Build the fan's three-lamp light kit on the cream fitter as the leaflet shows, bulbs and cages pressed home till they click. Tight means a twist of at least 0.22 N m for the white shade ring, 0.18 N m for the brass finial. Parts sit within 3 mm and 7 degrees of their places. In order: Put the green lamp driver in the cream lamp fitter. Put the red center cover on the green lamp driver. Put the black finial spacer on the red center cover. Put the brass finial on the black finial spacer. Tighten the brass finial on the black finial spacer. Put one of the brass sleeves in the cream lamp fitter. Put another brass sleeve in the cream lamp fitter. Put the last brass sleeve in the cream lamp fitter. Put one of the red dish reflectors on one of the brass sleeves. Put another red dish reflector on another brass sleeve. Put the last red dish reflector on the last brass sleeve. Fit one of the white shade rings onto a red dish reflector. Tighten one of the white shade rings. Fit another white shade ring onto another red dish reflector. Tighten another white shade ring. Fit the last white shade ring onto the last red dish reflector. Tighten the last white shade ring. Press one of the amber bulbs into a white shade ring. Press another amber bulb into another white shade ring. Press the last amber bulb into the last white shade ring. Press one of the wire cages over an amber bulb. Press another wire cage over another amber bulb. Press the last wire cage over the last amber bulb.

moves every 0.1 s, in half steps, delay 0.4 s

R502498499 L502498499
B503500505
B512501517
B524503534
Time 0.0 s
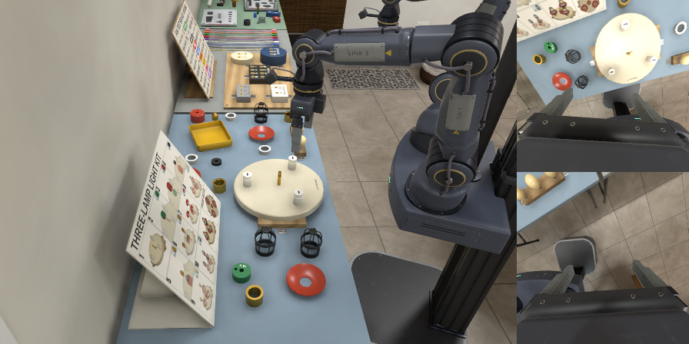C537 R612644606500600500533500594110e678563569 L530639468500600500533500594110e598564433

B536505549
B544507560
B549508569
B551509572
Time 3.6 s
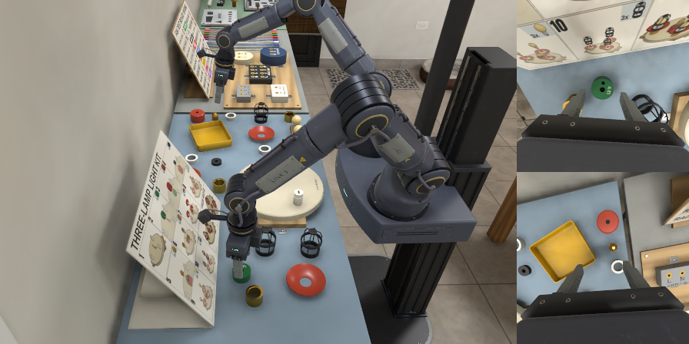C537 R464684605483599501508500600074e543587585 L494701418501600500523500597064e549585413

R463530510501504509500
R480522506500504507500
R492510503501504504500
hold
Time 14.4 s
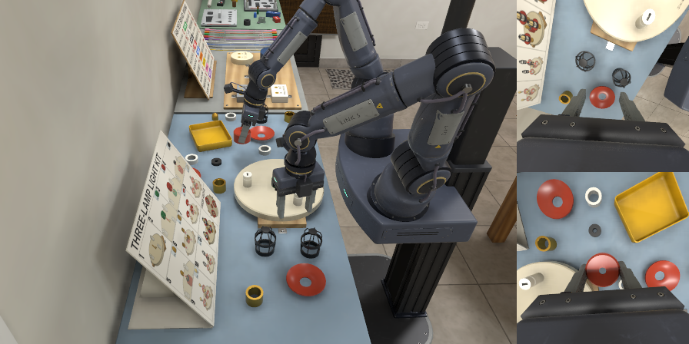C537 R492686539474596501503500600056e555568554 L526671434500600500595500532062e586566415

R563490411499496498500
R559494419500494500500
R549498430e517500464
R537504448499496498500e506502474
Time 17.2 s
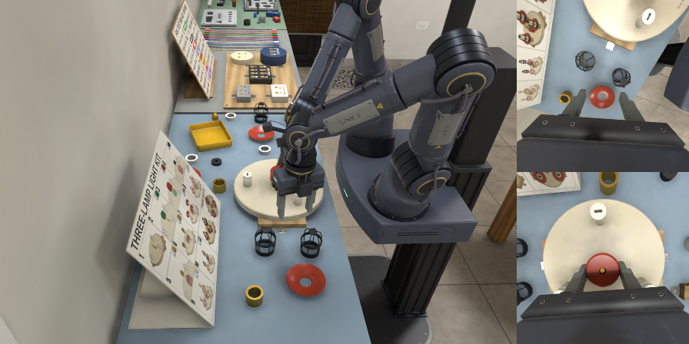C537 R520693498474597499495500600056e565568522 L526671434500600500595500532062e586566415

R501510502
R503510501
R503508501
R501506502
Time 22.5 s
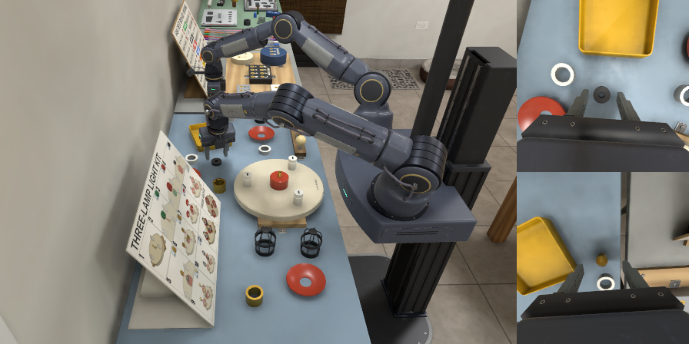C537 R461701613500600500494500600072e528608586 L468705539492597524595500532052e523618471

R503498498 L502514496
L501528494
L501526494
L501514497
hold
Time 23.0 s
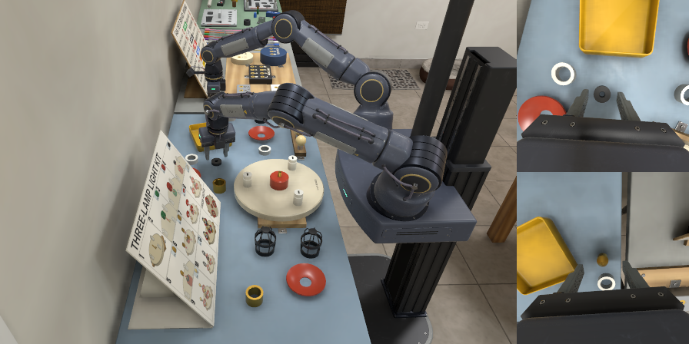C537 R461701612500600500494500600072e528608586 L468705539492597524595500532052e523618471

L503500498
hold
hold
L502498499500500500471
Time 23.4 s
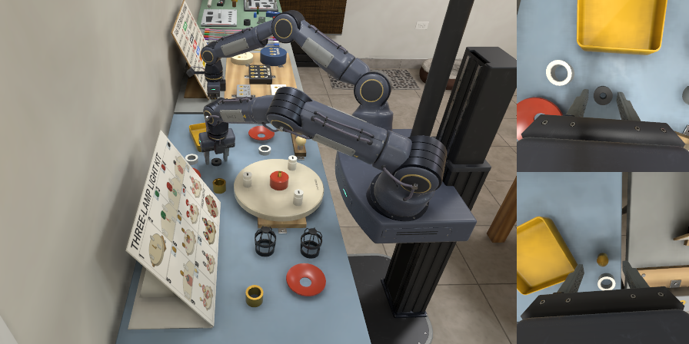C537 R461701612500600500494500600072e528608586 L468709538492597524595500532052e522621471

hold
hold
hold
hold
hold
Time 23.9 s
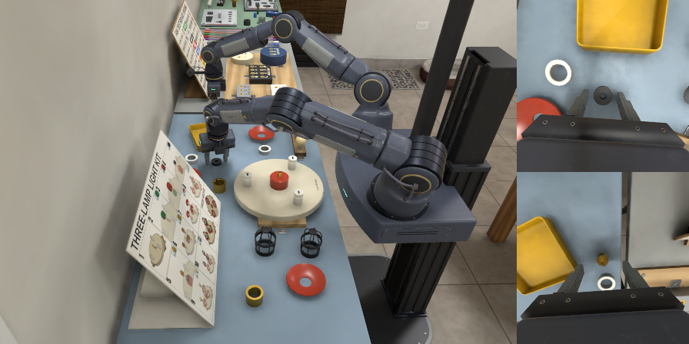C537 R461701612500600500494500600072e528608586 L468710538492597524595500532052e522621471

L502496499
L503478498
L507456496503498501500
L527442479501490502500
L549444462500482500500
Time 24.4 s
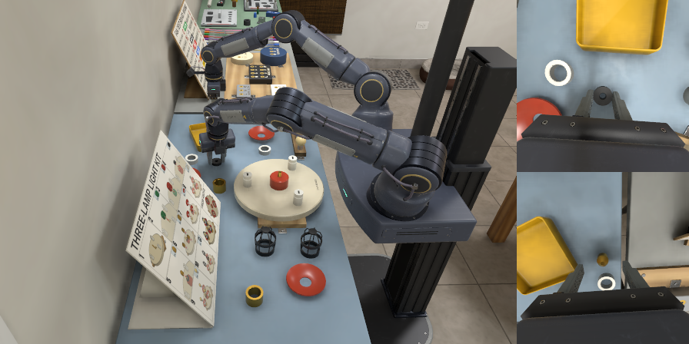C537 R461701612500600500494500600072e528608586 L468710538492597524595500532034e522621472

L569450448499476498500
L576456441499476498500
L579460439500476500500e543416454
L580462441500476500500
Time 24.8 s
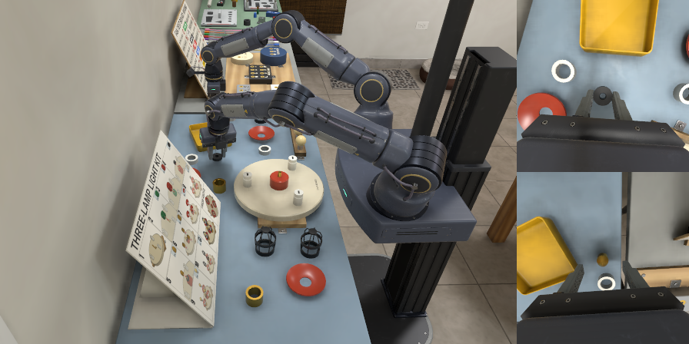C537 R461701612500600500494500600072e528608586 L470703537491597524594500535034e524614469

L579464439499476498500
L582464439499476498500
L581466438499476498500
L580466441499476498500
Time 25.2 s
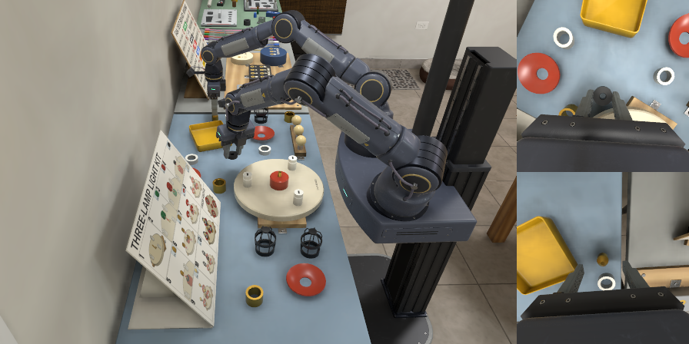C537 R461701612500600500494500600072e528608586 L485693525486597522586500550034e532594459

L579472442499476498500
L574478445500476500500
L561490451500478500500
L551502461500476500500
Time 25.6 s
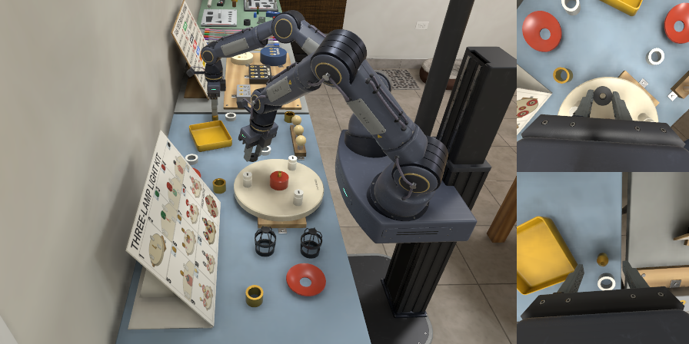C537 R461701612500600500494500600072e528608586 L501686513483597520576500565034e545578452

L531512474499476498500
L517516486499478498500
L507512493500486500500
hold
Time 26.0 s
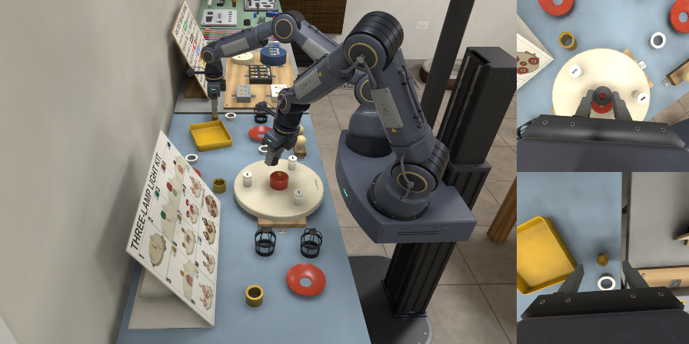C537 R462701612500600500494500600072e528608586 L516682502480597517564500577034e559568447

hold
hold
R502510499500500500470 L502502499
R503526498 L502504499
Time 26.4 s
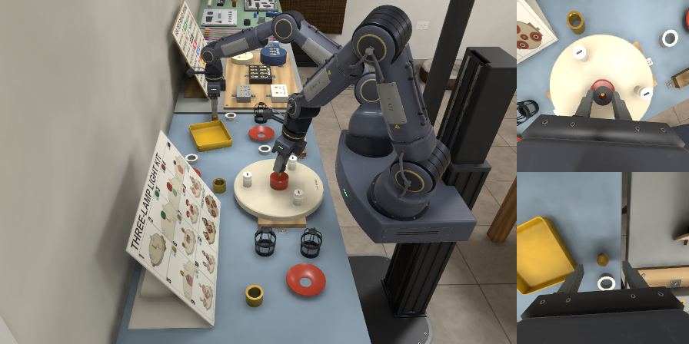C537 R461701612500600500494500600072e528608586 L520684498478597513552500585034e563567451

R503538498 L502508499
R501538497 L502510499
R501528497 L502512499
R501514497 L502514499
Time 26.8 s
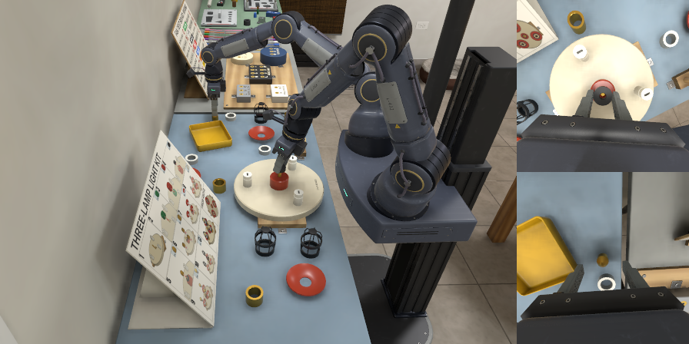C537 R461702612500600500494500600072e527608586 L520685498478597513552500586034e563567451

R502502499 L503518498
L503522498
L502516499
L502508499
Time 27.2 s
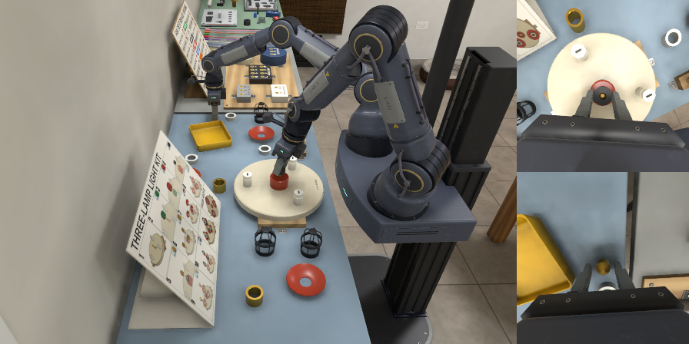C537 R461710612500600500494500600042e526613587 L520687498478597513552500585034e561567453

hold
hold
hold
R502498499500500500471 L502500499500500500524
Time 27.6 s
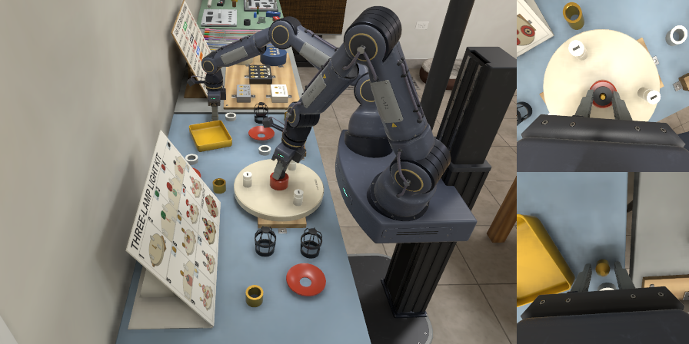C537 R461710612500600500494500600042e526613587 L520691498478597513552500586034e560569456

hold
hold
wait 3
R503492498 L502496496
R503474498 L502476496
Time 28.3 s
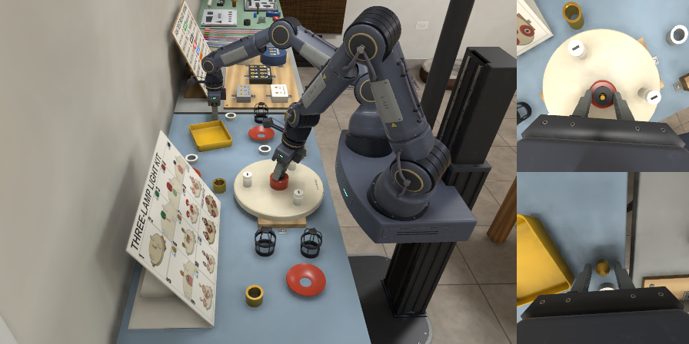C537 R461710612500600500494500600042e526613587 L520691498478597513552500586040e559569456

R505452494500498500500 L503456493
R515436473500484500500 L498446468499500498500
R529436444502468499500 L491454436497500495500
R541448421502460499500 L485470411498500494500
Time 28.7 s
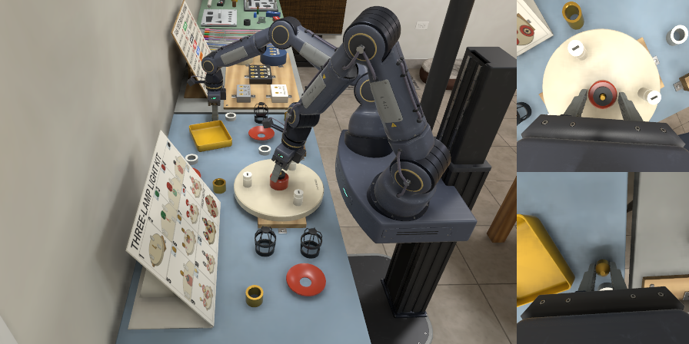C537 R461710612500600500494500600025e526613587 L520691498478597513552500585058e559569456

R547464410500460500500 L485490399498500494500
R551478405500460500500 L484504395497500495500
R553482404500460500500 L483508393496500493500
R554484401499460498500 L483510393496500493500
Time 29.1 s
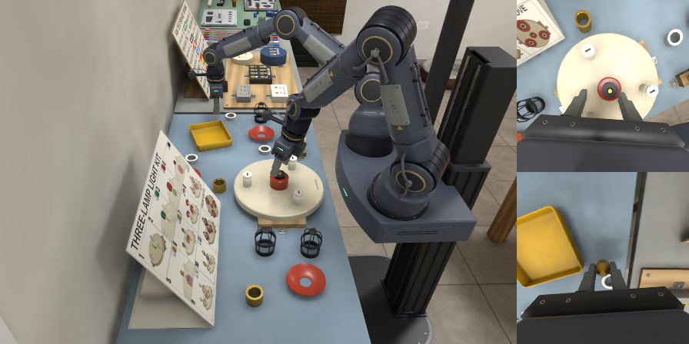C537 R464699607500600500483500599025e530602585 L519682492479597512552500585058e564566444

R552484402499460498500 L483510393497498495500
R552484402500460500500 L483512393497498495500
R553484404500460500500 L483512393495500496500
R555486402500458500500 L483510393495500496500
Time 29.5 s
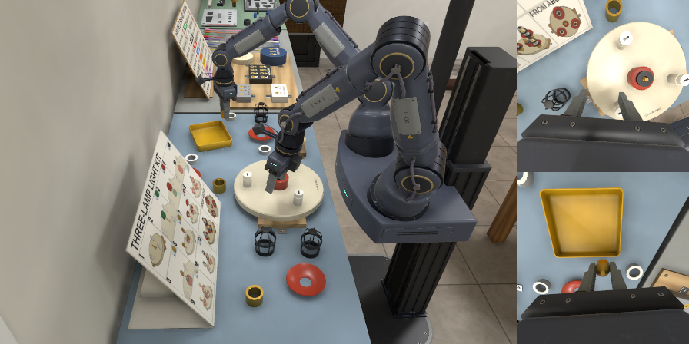C537 R474694588500600501455499590025e537588579 L515681471484598510552500585058e567567431

R553486404499458498500 L483510393497500495500
R553486404499460498500 L483510393497500495500
R550484403500460500500 L481512394497500495500
R551484405500460500500 L482514396496500493500
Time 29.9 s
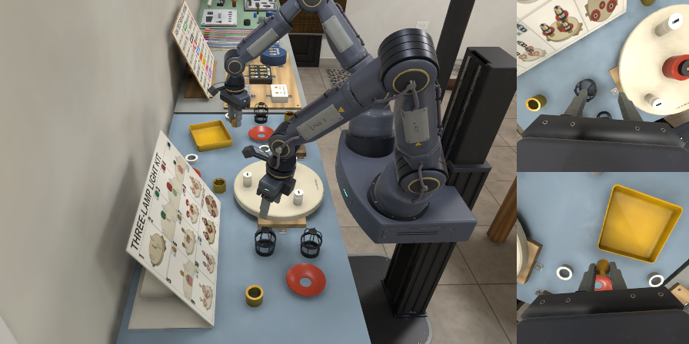C537 R485691567500600501432499573025e544580574 L511684449488599508552499586058e568569422

R553486404500460500500 L485518396496500493500
R553486404500460500500 L485526404495500496500
R553486404499460498500 L488534414495500496500
R551484405499460498500 L489542435495500496500
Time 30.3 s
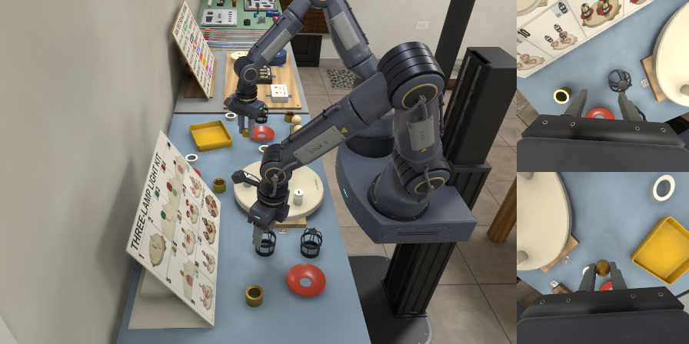C537 R494688550500600500415500553025e548575568 L507686429491599506552499586058e567572414

R553486404500458500500 L494544456497500495500
R551488407500460500500 L499538477497500495500
R550492413500460500500 L502526489497500495500
R541496429499460498500 L502512499496500498500
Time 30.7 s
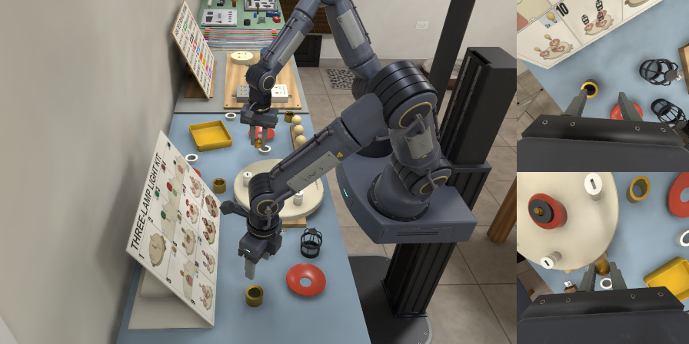C537 R505685527500600501403500523025e550572562 L503692406496600503552499585058e562578408

R534500440497458499500
R524506460497460499500
R514510478500456500500
R506508491500432500500
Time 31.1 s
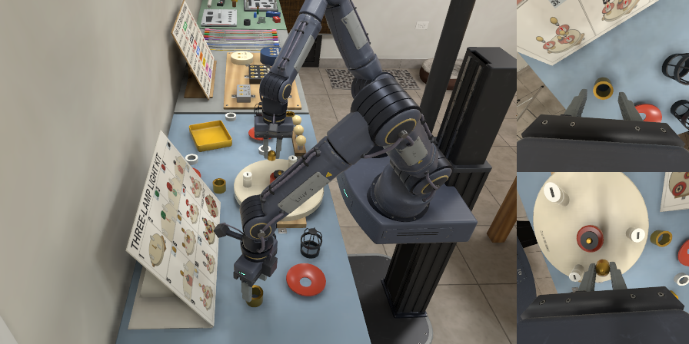C537 R515683507500600501400500494025e550571554 L502700399499600501552499585058e556584406

R503502498500408500500
R501500502500396500500
R501500502500394500500
R501498502500394500500
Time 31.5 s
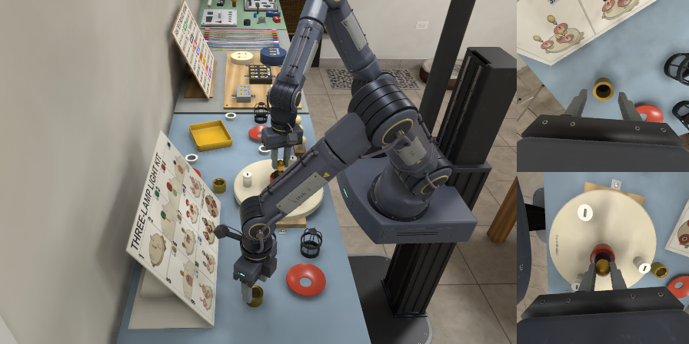C537 R521684498500600501407500464025e547573550 L502701400500600500552500585058e555584406

R501498502500392500500
R502498503500392500500
R501500502500390500500
R501500502500392500500
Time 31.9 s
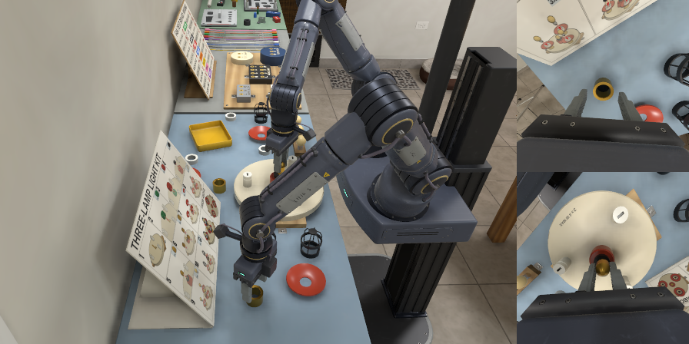C537 R521685497500600501454501411025e542576554 L502701400500600500552500585058e555584406

R503500501500390500500
R501498502500392500500
R501498502500398500500
R501498502499436498500
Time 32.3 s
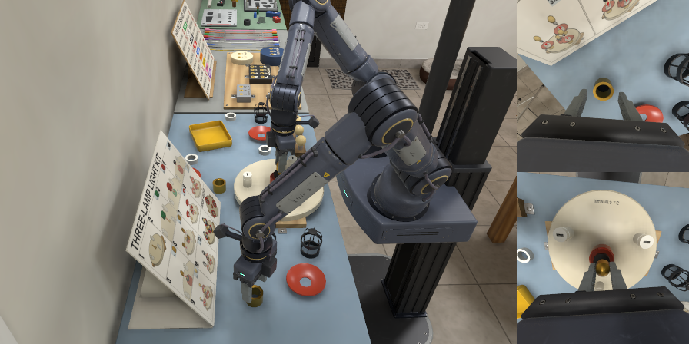C537 R521685497500600501530501405025e538581559 L502701400500600500552500585058e555584406

hold
hold
R503500501500500500500
hold
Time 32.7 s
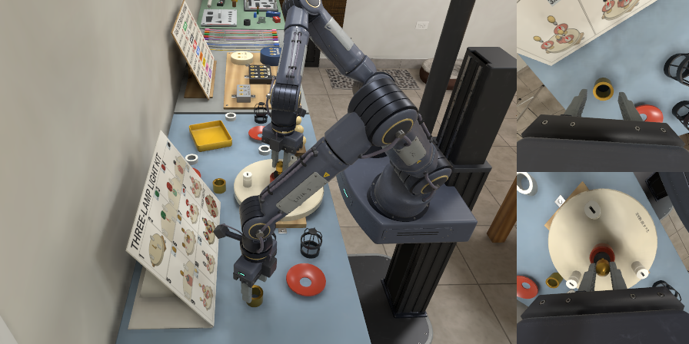C537 R521685497500600500588501453025e534586563 L502701400500600500552500585058e556584406

hold
R502500503 L501498504
R503500505
hold
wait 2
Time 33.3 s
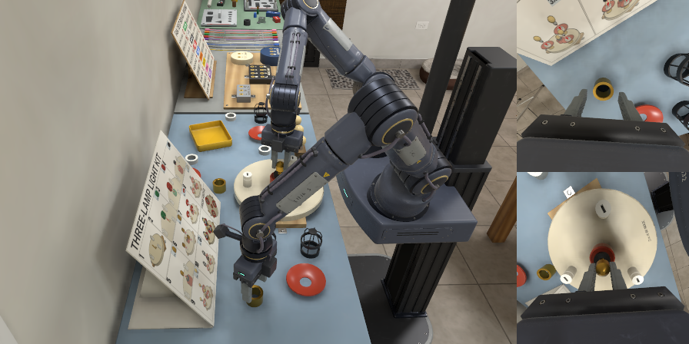C537 R521685497500600500593500463025e533587564 L502701400500600500552500585058e555584406

R501502502
R501504502
R501506502
R501506502
R501508502
